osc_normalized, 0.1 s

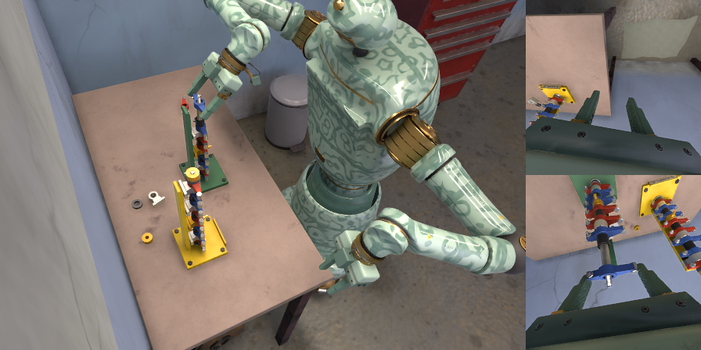R 526 -99 319, 67 2 -74, -2 100 1, 81. L 404 402 174, 41 -9 -91, 21 98 0, 48. Base. Camera 759 621 1018, -32 -51 -80, -90 44 8

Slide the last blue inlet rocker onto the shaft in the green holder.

[0.004, 0.005, -0.083, 0.000, 0.000, 0.000, -0.30, 0.000, 0.000, 0.000, 0.000, 0.000, 0.000, 0.13, 0.000, 0.000, 0.000]
